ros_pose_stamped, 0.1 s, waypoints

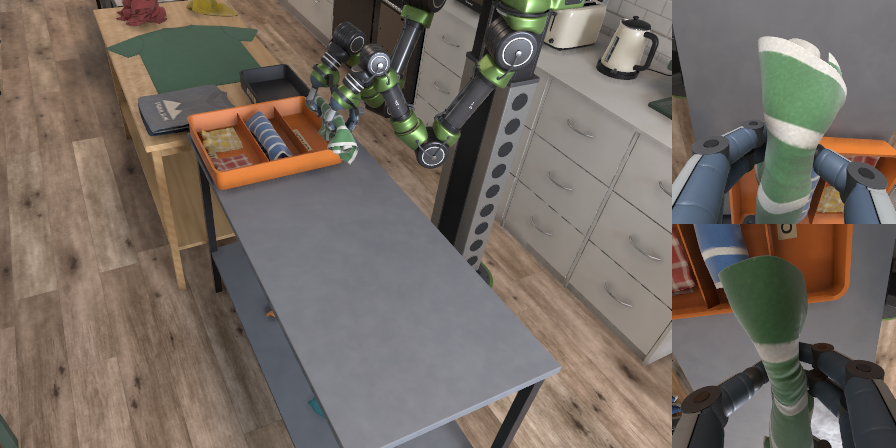R 512 -50 232, 6 9 -99, -100 2 -6, 5, tips 0 -12 143, 12 13 145, -12 8 144. L 510 71 233, 7 -9 -99, 100 3 6, 4, tips 0 11 143, 12 -6 144, -12 -13 145. Base. Camera 1144 1323 1083, -35 -67 -65, -91 41 5
right_pose: {position: {x: 0.5116, y: -0.0503, z: 0.2319}, orientation: {x: -0.700, y: 0.712, z: 0.009, w: 0.054}}
right_gripper: {position: 0.0049}
right_thumb: {thumb_x: 0.0000, thumb_y: -0.0115, thumb_z: 0.1434}
right_index: {index_x: 0.0115, index_y: 0.0130, index_z: 0.1454}
right_middle: {middle_x: -0.0115, middle_y: 0.0079, middle_z: 0.1436}
left_pose: {position: {x: 0.5103, y: 0.0710, z: 0.2325}, orientation: {x: 0.696, y: 0.716, z: -0.009, w: 0.055}}
left_gripper: {position: 0.0038}
left_thumb: {thumb_x: 0.0000, thumb_y: 0.0110, thumb_z: 0.1429}
left_index: {index_x: 0.0115, index_y: -0.0063, index_z: 0.1438}
left_middle: {middle_x: -0.0115, middle_y: -0.0135, middle_z: 0.1449}
base: {forward: 0.0000, left: 0.0000, turn_left: 0.000}

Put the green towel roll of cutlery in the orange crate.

right_pose: {position: {x: 0.5113, y: -0.0506, z: 0.2320}, orientation: {x: -0.702, y: 0.711, z: 0.014, w: 0.051}}
right_gripper: {position: 0.0000}
right_thumb: {thumb_x: 0.0000, thumb_y: 0.0096, thumb_z: 0.1322}
right_index: {index_x: 0.0115, index_y: -0.0047, index_z: 0.1375}
right_middle: {middle_x: -0.0115, middle_y: -0.0038, middle_z: 0.1386}
left_pose: {position: {x: 0.5113, y: 0.0696, z: 0.2319}, orientation: {x: 0.695, y: 0.716, z: -0.006, w: 0.056}}
left_gripper: {position: 0.0009}
left_thumb: {thumb_x: 0.0000, thumb_y: -0.0085, thumb_z: 0.1323}
left_index: {index_x: 0.0115, index_y: 0.0050, index_z: 0.1383}
left_middle: {middle_x: -0.0115, middle_y: 0.0048, middle_z: 0.1382}
base: {forward: 0.0000, left: -0.0108, turn_left: 0.000}
